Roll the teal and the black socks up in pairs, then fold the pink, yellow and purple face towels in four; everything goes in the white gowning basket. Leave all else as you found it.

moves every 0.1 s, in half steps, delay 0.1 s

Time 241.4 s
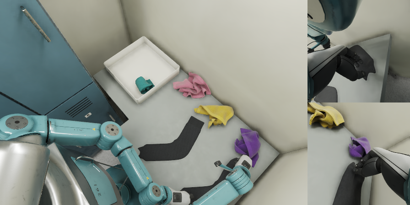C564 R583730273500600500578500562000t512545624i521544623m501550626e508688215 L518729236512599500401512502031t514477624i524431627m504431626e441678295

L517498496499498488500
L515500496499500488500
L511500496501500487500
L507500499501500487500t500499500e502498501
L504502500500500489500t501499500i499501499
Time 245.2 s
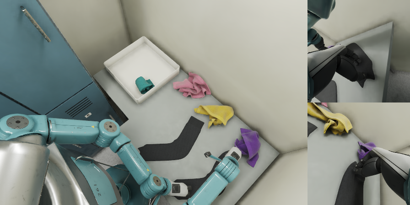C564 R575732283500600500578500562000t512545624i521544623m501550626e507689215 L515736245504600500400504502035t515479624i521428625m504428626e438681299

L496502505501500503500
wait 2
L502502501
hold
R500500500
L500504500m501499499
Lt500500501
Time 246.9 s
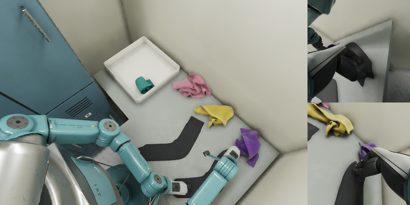C564 R574732284499600500578500562000t512545624i521544623m501550626e507689215 L514736246502600500400502502029t515473623i521431625m504428625e437682299

Lt500501500m500501500
hold
Lt500501501
L500504500t500494499i500505499m500503500
L502504501t501484496i500512497m500506499
L504506502t502476491i500517494m500509497
L504504500t502480492i500514495m500508497
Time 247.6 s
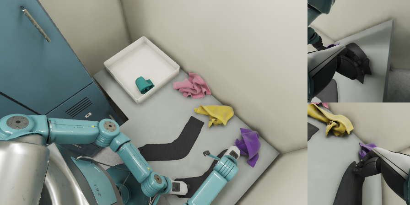C564 R574732284499600500578500562000t512545624i521544623m501550626e507689215 L514736246502600500400502502009t516461621i521440623m504434624e437682299

L504502500i500509497m500506499
L504502500t501488495m500504500
L504504500t501487495i499511497m500503500
L504504500t502486495m500503500
L506506501t502485494i499513496m500504499
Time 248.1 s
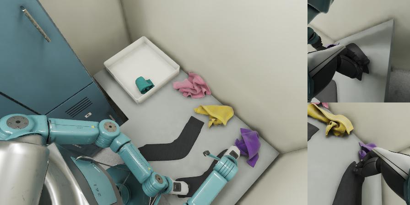C564 R574732284499600500578500562000t512545624i521544623m501550626e507689215 L515737246502600500400502502000t516456620i521443623m504442622e438681298

Lt502484493
L504506502i500514495m501504499
L504506502t502483493i500514495m501504499
L506506501
Lt501482492i498515494m500504499
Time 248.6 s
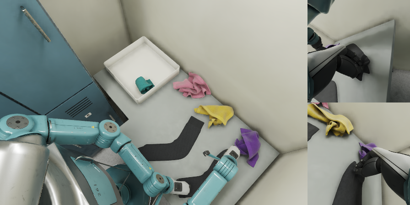C564 R574732284499600500578500562000t512545624i521544623m501550626e507689215 L516736246502600500400502502000t517457621i522443624m505444623e438681298

L504506502t501481492m500505499
L504506502i499516494
Lt502481491
L502506501t502480491i500518493m500505498
L500506500
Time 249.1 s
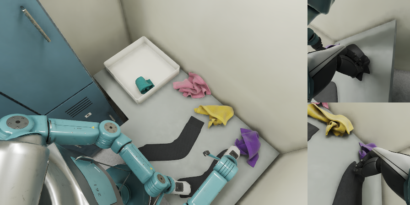C564 R574732284499600500578500562000t512545624i521544623m501550626e507689215 L517736246503600500400503502000t517456622i522443625m505446623e439680297

Lm500504498
Lt501479490m500504498
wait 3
R499496502 L497500501501500503500
R498492504 L497494503500500504500
R498486505 L498484505499500506500
R495480507 L497472507501500507500i496518492
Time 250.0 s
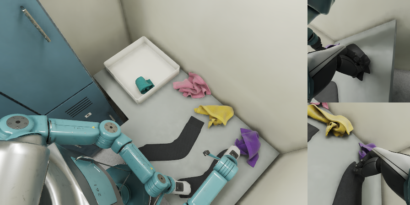C564 R574731284499600500578500562000t512545624i521544623m501550626e507688215 L517736246501600500400501502000t518456622i523443625m504448622e439680297

R492474509498498499500 L493464510500500509500
R490472513 L493460512500500511500i498519492
R489472515 L494462515500502511500
R491470516 L494462515501502512500e517468521
R491468516 L492462514501500512500e522458525
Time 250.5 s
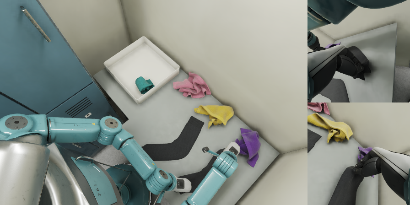C564 R572725287500600500578500563000t512545624i521544623m501550626e507688216 L515727249493600500400493502000t516456622i516443625m504449622e441676301

R490468518e509490504 L491462516500500511500t502479490e519456526
R487468519e515486500 L489466519500500511500e515460526
R487468519e511488505 L489466521501500512500e512466523
R487466520e505490513 L489466521499500513500e510466522
R486468522e502490516 L489466521500500511500e509462524
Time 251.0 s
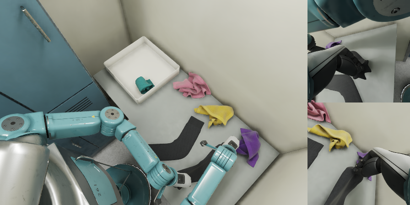C564 R569716291500600500578500563000t512545624i521544623m501550626e510685218 L512717254483599501401483502000t516455622i516443625m504448622e446666307

R486468522e509486510 L489470521500500511500e506468522
R487472520e514484504 L487476519500500509500e504478517
R492478514e512486503 L491482516501500507500e501482513
R493486510 L493488510500500504500e502484510
L498494505e502490505
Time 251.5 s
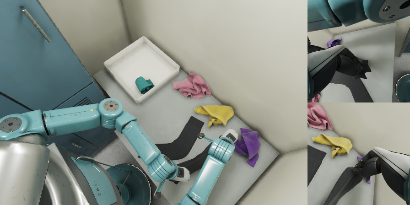C564 R565709297500600500578500563000t512545624i521544623m501550626e512681221 L509710259475597501403475502000t516455622i516443625m504448622e447659313

R499498502
hold
R500500500
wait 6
R494500504 L494500504
R488500508 L487500510
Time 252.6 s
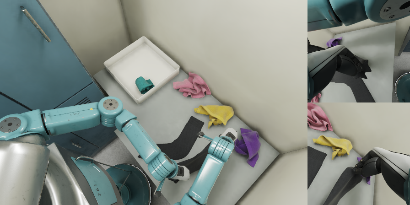C564 R565708297500600500578500563000t512545624i521544623m501550626e512681221 L509709259474597501404474502000t516455622i516443625m504448622e447658313

R481500513e500500500 L478502516
R475502517e503496497 L470502519499500502500
R469504521501500498500e499498502 L465502524
R465506524e498500504 L463504525
R465508524e500498504 L462506527
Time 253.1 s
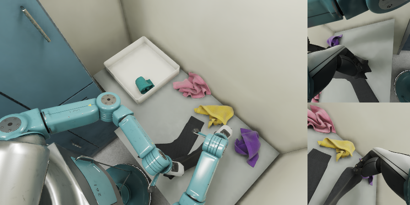C564 R560708301500600500578500563000t512545624i521544623m501550626e512681222 L503709264473596500404473502000t516455622i516443625m504448622e444659320

R468508523e497500507 L464506528501500503500
R468508523 L466506527
R466510522 L467508525
R469512521 L470508524
R472516523502500501500 L472512525
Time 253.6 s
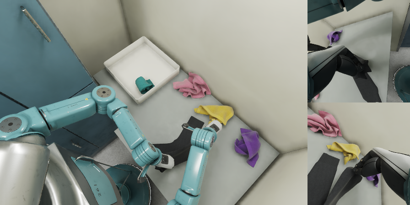C564 R551710307501600500578499563000t512545624i521544623m501550626e510681225 L493711271473596501404473502000t516455622i516443625m504448622e437661329

R475520526 L475518528500500500500
R478524530 L478524530499500497500
R483526528 L483528528
R487526525 L487528525501500498500
R492520518 L492520518501500498500
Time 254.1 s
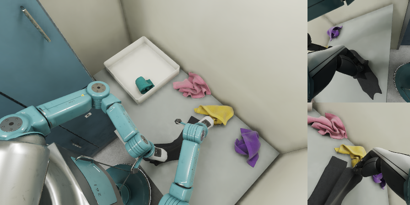C564 R544716314500600501578499563000t512545624i521544623m501550626e506682229 L487716278474597500403474502000t516455622i516443625m504448622e429664336

R494514513500500500500 L494514513501500498500
R498508505
hold
hold
hold
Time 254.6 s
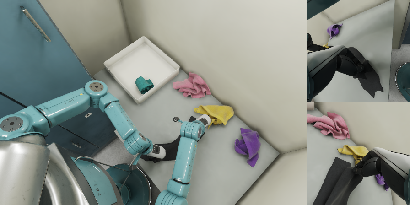C564 R543719317500600501578499563000t512545624i521544623m501550626e504682232 L486719281475597501403475502000t516455622i516443625m504448622e426665337

hold
R500500500 Le493516495
Le479546482
Le472570468
Le470574459
Le473572451
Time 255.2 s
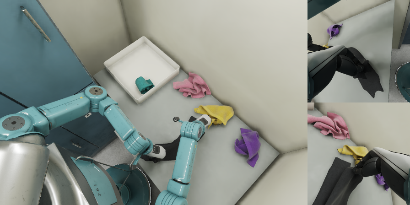C564 R543719317500600501578499563000t512545624i521544623m501550626e504682232 L486719281475597501403475502000t516455622i516443625m504448622e423674334

Le474566445
Le476562439
L500500500501500498500e479556434
Le481552428
Le484544423
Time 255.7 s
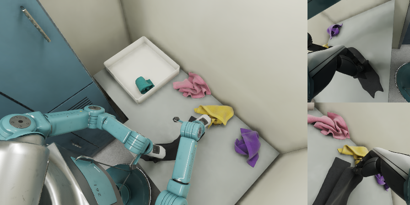C564 R543719317500600501578499563000t512545624i521544623m501550626e504682232 L486719281475597500403475502000t516455622i516443625m504448622e416691319

Le489532432
hold
L500502500
hold
hold
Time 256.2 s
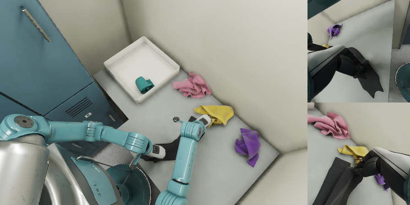C564 R543719317500600501578499563000t512545624i521544623m501550626e504682232 L486720281476597501403476502000t516455622i516443625m504448622e413698306

hold
hold
R498502504 L497502503
R498506510 L495506507e492500514
R497510516 L493512510499500497500e486500522
R495512522 L490516513500500496500e477500527
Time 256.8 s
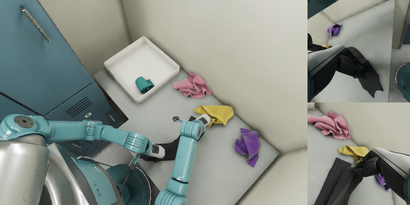C564 R543720319500600501578500563000t512545624i521544623m501550626e504681233 L485720282476597501403476502000t516455622i516443625m504448622e413698307

R492516523 L489520515500500496500e473498532
R490520522 L486524516500500496500e471496535
R492524518 L488526517499500493500e470500528
R491524516498500499500e498490514 L489526515499500493500
R491526511e503490508 L490526513499500493500
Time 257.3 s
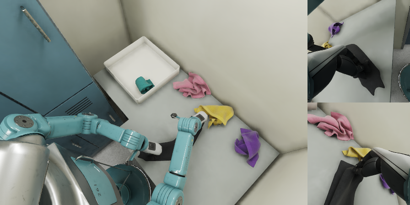C564 R541725324500600500578500563000t512545624i521544623m501550626e501679238 L482726286481598500402481502000t516455622i516443625m504448622e406697315

R490526507e500494504 L491526511500500491500
R490526502e497500501 L493524510500500489500
R490522502e497502501 L494522508500500489500
R494520499 L496516505500500491500
R496514500 L497510503
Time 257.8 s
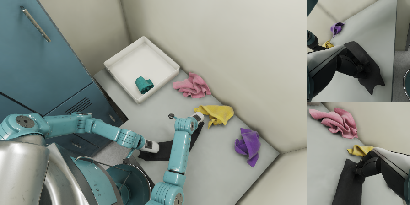C564 R538732326501600500578500563000t512545624i521544623m501550626e501678239 L480733289489599500401489502000t516455622i516443625m504448622e397699317

Re505496498 L497506501
hold
hold
hold
hold
hold
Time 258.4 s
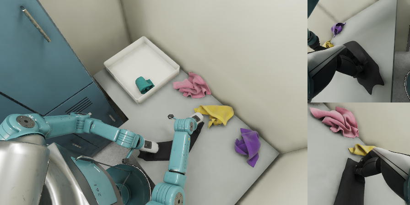C564 R538733326501600500578500563000t512545624i521544623m501550626e502678239 L480734289491600500400491502000t516455622i516443625m504448622e395700317

hold
R502500501 L500500500501500498500t502480490
Rt505516492i499496498m503495496 L497500501t501489495i504513495m500498501
R502500501t504495499i501512502m502509499 L496500500499500497500t499507500i504499499m500491502
R504500502t503482501i500522502m502515500 Lt498519502i503488500m500483503
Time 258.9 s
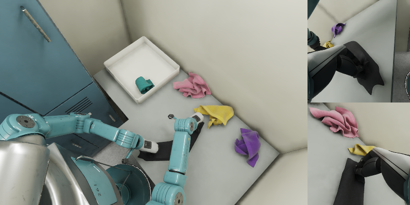C564 R538733326501600500578500563000t512545623i521545624m502551626e502678239 L480734289492600500400492502000t517456622i518443625m504448622e394700317

R503500503501500503500t503481502m501513500 L497500501501500498500t497522502i501486500m500485502
R503500503t501484501i499514500m501511500 L496500500502498496500t499516502i501489501m500490501
Rt500493500 L496500500t500506500
R502500501m500503500 L496500500499500497500t500501500
hold
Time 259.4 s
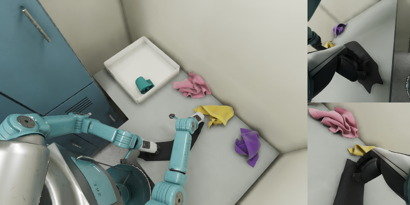C564 R539733326499600500578500563027t515526624i521568625m504568625e502677240 L479734289494600500400494501032t515477624i521429625m504430625e392700317

R503500503 L497500501501500498500i500501500
L496500500502500496500
R501500503
R502500501 L498500499
hold
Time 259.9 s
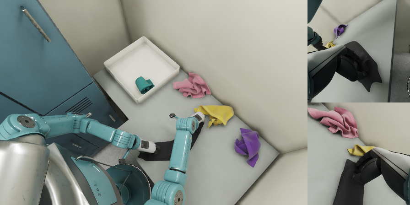C564 R539733327499600500578500563029t515525624i521569625m504569625e502676241 L478734289496600500400496502032t515477624i521430625m504429625e390700317

hold
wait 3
R501496498 L500498500
R499492497 L500494500
R500484496 L498490499499500497500
R501478492 L497488501
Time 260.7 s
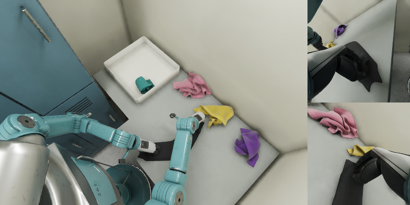C564 R540732326499600500578500563029t515525624i521569625m504569625e502676240 L478733289497600500400497502032t515477624i521430625m504429625e390700317

R502474490e517498486 L497486501
R502472490 L497482501501500498500
R501470492 L498482499
R501470492501500498500 L496484500499500497500
R501472492 L497484501
